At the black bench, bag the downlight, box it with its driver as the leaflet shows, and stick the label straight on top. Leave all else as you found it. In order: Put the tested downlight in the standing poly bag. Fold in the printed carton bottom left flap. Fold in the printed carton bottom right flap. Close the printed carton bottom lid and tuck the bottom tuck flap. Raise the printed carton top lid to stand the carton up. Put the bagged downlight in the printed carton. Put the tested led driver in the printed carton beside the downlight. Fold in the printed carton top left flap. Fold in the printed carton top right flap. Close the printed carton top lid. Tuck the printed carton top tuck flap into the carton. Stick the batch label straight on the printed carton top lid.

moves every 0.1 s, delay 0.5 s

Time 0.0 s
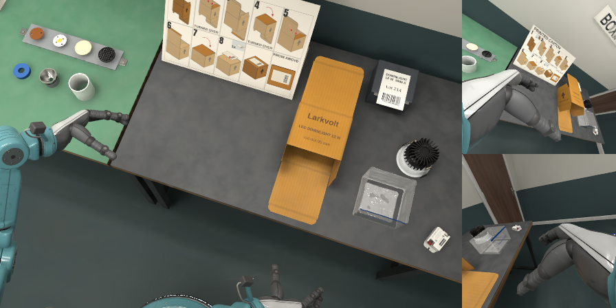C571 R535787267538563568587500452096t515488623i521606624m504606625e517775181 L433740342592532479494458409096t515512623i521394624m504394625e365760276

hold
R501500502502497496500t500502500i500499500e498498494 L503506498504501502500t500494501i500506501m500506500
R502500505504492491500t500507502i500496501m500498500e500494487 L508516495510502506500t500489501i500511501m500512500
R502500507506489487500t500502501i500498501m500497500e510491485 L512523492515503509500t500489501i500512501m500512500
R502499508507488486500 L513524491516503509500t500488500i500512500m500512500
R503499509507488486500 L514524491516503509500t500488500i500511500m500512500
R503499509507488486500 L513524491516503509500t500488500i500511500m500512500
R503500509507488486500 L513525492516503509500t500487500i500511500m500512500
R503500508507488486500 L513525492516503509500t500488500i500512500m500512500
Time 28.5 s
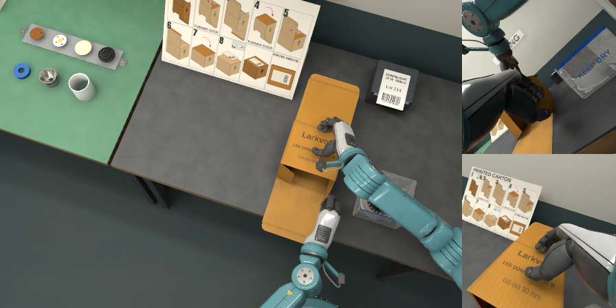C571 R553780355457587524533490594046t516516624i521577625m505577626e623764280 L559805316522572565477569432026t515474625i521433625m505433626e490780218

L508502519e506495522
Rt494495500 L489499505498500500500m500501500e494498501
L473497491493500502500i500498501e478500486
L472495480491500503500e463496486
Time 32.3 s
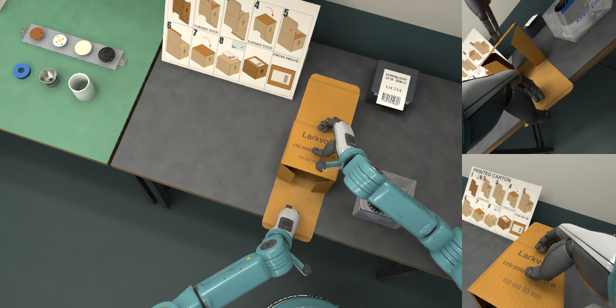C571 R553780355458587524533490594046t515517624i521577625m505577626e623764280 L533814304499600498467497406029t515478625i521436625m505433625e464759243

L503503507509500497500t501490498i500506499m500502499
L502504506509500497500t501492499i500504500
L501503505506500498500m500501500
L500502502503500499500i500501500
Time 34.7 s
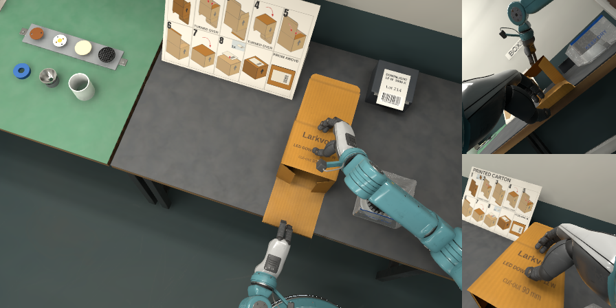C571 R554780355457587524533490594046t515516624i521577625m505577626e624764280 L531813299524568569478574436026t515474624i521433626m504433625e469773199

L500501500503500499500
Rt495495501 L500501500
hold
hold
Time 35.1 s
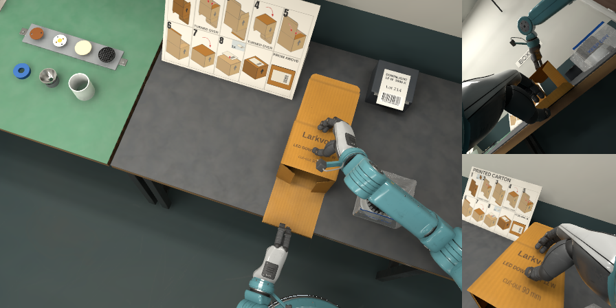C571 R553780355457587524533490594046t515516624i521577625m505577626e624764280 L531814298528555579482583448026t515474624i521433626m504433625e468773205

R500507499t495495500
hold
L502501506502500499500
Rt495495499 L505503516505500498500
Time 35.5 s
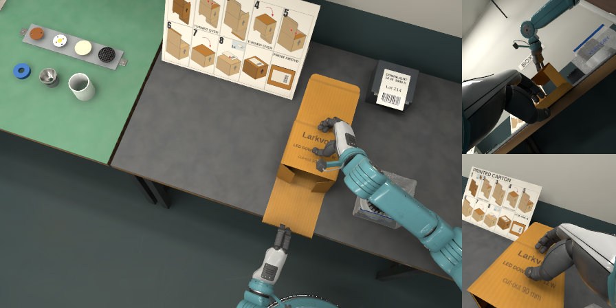C571 R553780355457587524533490594046t515517625i521577625m505577626e623764280 L531814298528553580482585450026t515474624i521433626m504433625e469773205

L506496520505500498500
L506484516503500499500
L505470513
L505458516
L507455521503500499500
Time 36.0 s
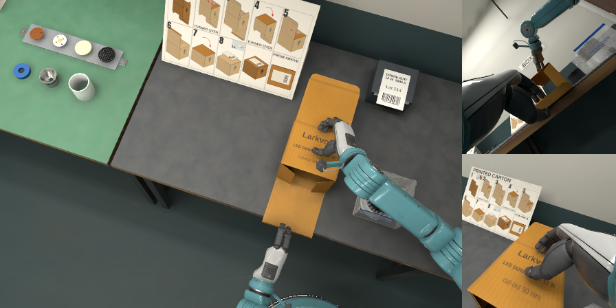C571 R554780355458587524533490594045t515517625i521577625m505577626e624764280 L532815301529549582484587453026t515474624i521433626m504433625e471774208

L509458525508500497500
L508469524511500496500
L506481520511500496500
R500506499 L505490515510500497500
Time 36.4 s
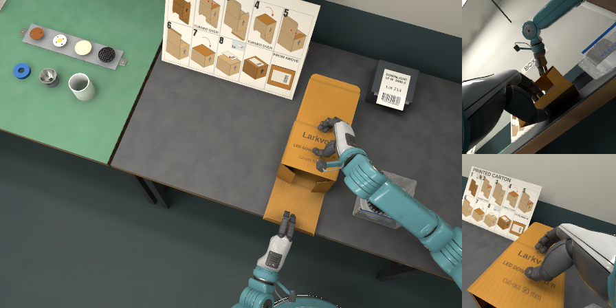C571 R553780355458587524533490594046t515516624i521577625m505577626e624764280 L535803308529547583484588455026t515474624i521433626m504433625e470774210

L504494511508500497500
L502496507505500498500
L502498504t500499500
hold
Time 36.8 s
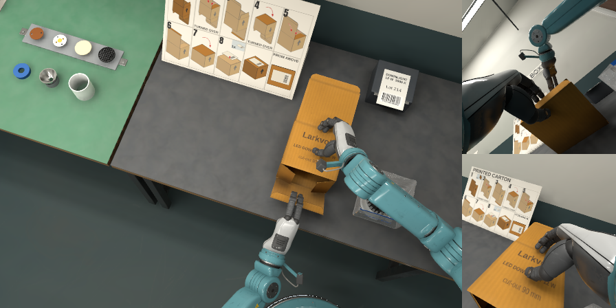C571 R554780355458587524533490594046t515516624i521577625m505577626e624764280 L538789317531534589488594467026t515474624i521433626m504433625e473774218

Rt495496500 L500501501500500500500
hold
Lt500499501
hold
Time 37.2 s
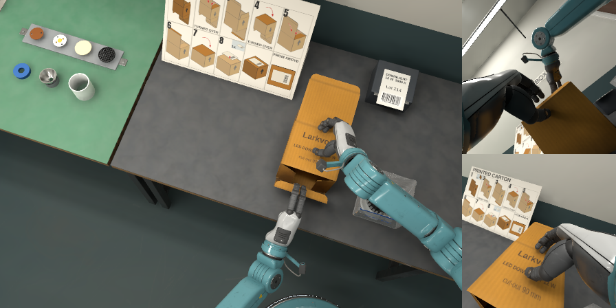C571 R554780355458587524533490594046t515516624i521577625m505577626e624764280 L539787321532526591491597475026t515474624i521433626m504433625e475774222

R500507499t496497501 L500502503504500498500
R500508498 L501504505510500496500t500499500
R500509497 L503505508511500496500
Rt495496500 L504506509
L504505510500500501500t500500499
Rt494494500 L503503510495500502500t500501499
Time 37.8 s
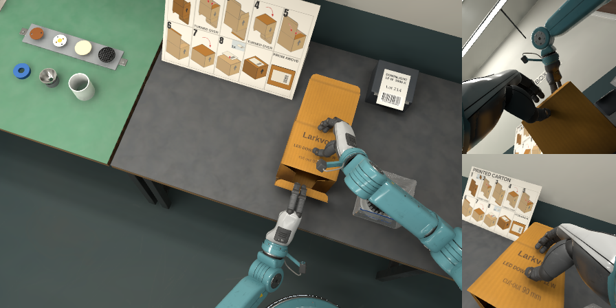C571 R554780355458587524533490594046t515516624i521577625m505577626e624764280 L539787321532525591492597476025t515473625i521433626m504433625e476774223

Rt493494500 L503502511492500503500
L503500511491500503500
Rt493493500 L503498511490500503500t500501500m501501500
L503497511490500503500
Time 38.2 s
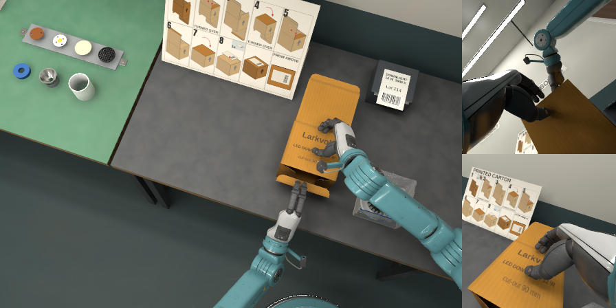C571 R554780354457587524533490594044t516518625i521577625m505577626e624764280 L541789324533514593496599487025t515472625i521433626m504433625e481774229

Rt493492499 L503496509492500503500
Rt492492499 L502494506i501501499
L502493508497500501500e504502497
Rt493491500 L503492510495500502500e507503497
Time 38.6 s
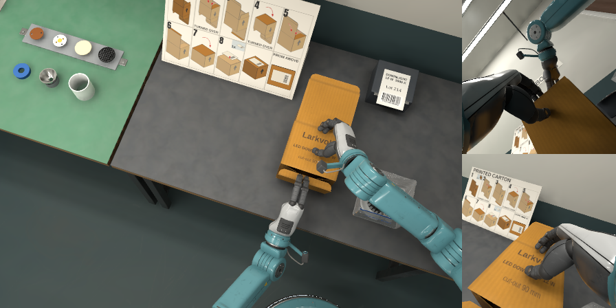C571 R554780354457587524533490594044t516518625i521577625m505577626e624764280 L542789328532525591492597477026t515473624i521432626m504432625e480774229

Rt493490500 L504492511496500501500i500496501
Rt494489501 L504495511t500498500m499496502
Rt494488501 L503498510m499492504
L503499508500500500500m499490504
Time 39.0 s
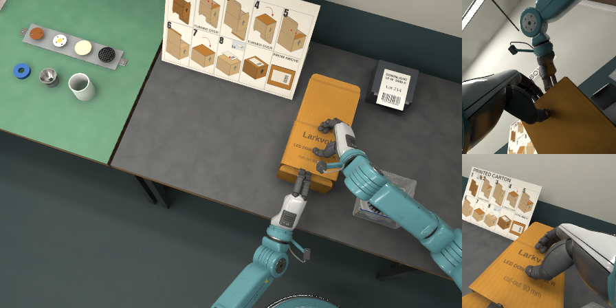C571 R554780354457587524533490594043t516519624i521577625m505577626e624764280 L543787330531535588488594467025t515475624i521435625m505435624e480775228

Rt495486501 Lm499489504
Lm499488505
Rt496485500 Lt501498500m499487505
Rt495485500 Lm501500500
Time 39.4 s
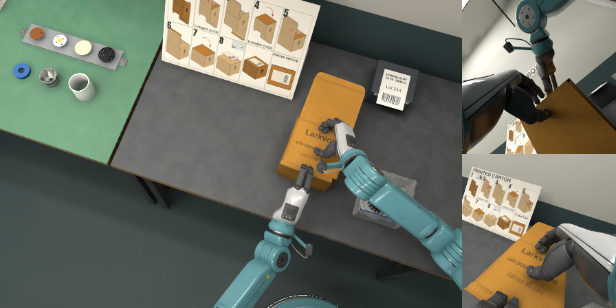C571 R554780354458587525533489594042t514521623i521577625m505577626e624764280 L544786334531539587487592463024t515475624i521433625m504439622e482775228

Lm501504498
R497509499t495486500 L501499503t502497500m501505498
R495509500 L501499506m500503499
R495509500 L500500507
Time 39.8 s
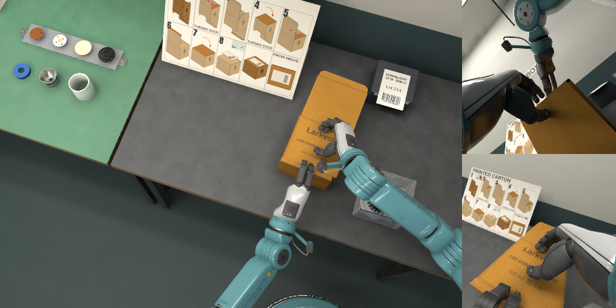C571 R554780354458587525533489594043t515519624i521577625m505577626e624764280 L544785335531540587487592463029t514475624i521432625m503429627e482775229

Rt494490500 L500500508
L500499508t501497500
Rt493492500 L500499508
R499509499t493493500 L500499508
